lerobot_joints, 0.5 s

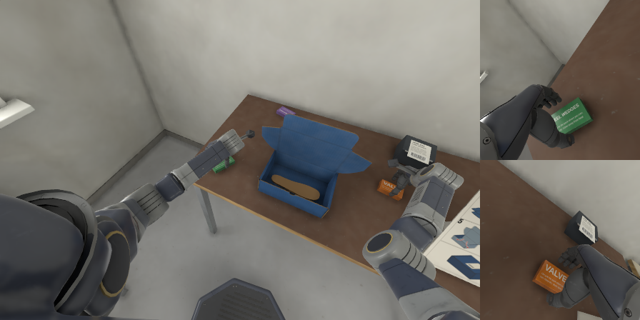R joints 16 48 21 39 -7 -50 -14, 658 -436 820, 0 0 -100, 94 -33 -1, 67, tips 15 6 124, 21 89 126, 4 88 125, -12 89 122, -28 82 109. L joints 29 42 -63 67 0 -82 81, 587 256 819, 0 0 -100, -61 -79 1, 71, tips 15 -4 125, 21 -90 126, 4 -90 126, -12 -91 122, -28 -94 107. Torso joints 627. Base. Camera 106 22 1481, 59 18 -79, 30 -96 0
{"right_j1.pos": 16.1, "right_j2.pos": 48.2, "right_j3.pos": 21.2, "right_j4.pos": 39.3, "right_j5.pos": -7.4, "right_j6.pos": -49.6, "right_j7.pos": -13.5, "right_grip.pos": 70, "right_thumb_x.pos": 14.9, "right_thumb_y.pos": 6.2, "right_thumb_z.pos": 124.2, "right_index_x.pos": 21.2, "right_index_y.pos": 88.9, "right_index_z.pos": 125.6, "right_middle_x.pos": 3.8, "right_middle_y.pos": 88.2, "right_middle_z.pos": 125.1, "right_ring_x.pos": -12.2, "right_ring_y.pos": 88.7, "right_ring_z.pos": 121.7, "right_little_x.pos": -28.0, "right_little_y.pos": 81.6, "right_little_z.pos": 109.3, "left_j1.pos": 29.3, "left_j2.pos": 41.6, "left_j3.pos": -63.4, "left_j4.pos": 67.2, "left_j5.pos": 0.2, "left_j6.pos": -82.3, "left_j7.pos": 81.4, "left_grip.pos": 74, "left_thumb_x.pos": 15.4, "left_thumb_y.pos": -3.7, "left_thumb_z.pos": 124.6, "left_index_x.pos": 20.7, "left_index_y.pos": -89.9, "left_index_z.pos": 125.7, "left_middle_x.pos": 4.4, "left_middle_y.pos": -90.0, "left_middle_z.pos": 125.8, "left_ring_x.pos": -12.3, "left_ring_y.pos": -90.7, "left_ring_z.pos": 121.9, "left_little_x.pos": -27.9, "left_little_y.pos": -94.2, "left_little_z.pos": 107.3, "t1.pos": 626.6, "forward.pos": 0.0, "left.pos": 0.0, "turn_left.pos": 0.0}

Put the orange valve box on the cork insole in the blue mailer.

{"right_j1.pos": 17.1, "right_j2.pos": 48.6, "right_j3.pos": 21.1, "right_j4.pos": 33.5, "right_j5.pos": -7.5, "right_j6.pos": -44.2, "right_j7.pos": -13.6, "right_grip.pos": 34, "right_thumb_x.pos": 14.9, "right_thumb_y.pos": 18.5, "right_thumb_z.pos": 124.1, "right_index_x.pos": 21.2, "right_index_y.pos": 79.3, "right_index_z.pos": 125.7, "right_middle_x.pos": 4.3, "right_middle_y.pos": 79.3, "right_middle_z.pos": 125.2, "right_ring_x.pos": -12.2, "right_ring_y.pos": 75.5, "right_ring_z.pos": 121.8, "right_little_x.pos": -27.3, "right_little_y.pos": 77.4, "right_little_z.pos": 109.1, "left_j1.pos": 28.8, "left_j2.pos": 40.3, "left_j3.pos": -64.1, "left_j4.pos": 63.9, "left_j5.pos": -0.9, "left_j6.pos": -78.7, "left_j7.pos": 82.9, "left_grip.pos": 38, "left_thumb_x.pos": 15.4, "left_thumb_y.pos": -16.4, "left_thumb_z.pos": 124.1, "left_index_x.pos": 20.6, "left_index_y.pos": -78.9, "left_index_z.pos": 125.2, "left_middle_x.pos": 4.4, "left_middle_y.pos": -77.1, "left_middle_z.pos": 125.4, "left_ring_x.pos": -12.2, "left_ring_y.pos": -78.6, "left_ring_z.pos": 121.4, "left_little_x.pos": -27.5, "left_little_y.pos": -77.8, "left_little_z.pos": 109.2, "t1.pos": 626.9, "forward.pos": 0.0, "left.pos": 0.0, "turn_left.pos": 0.0}
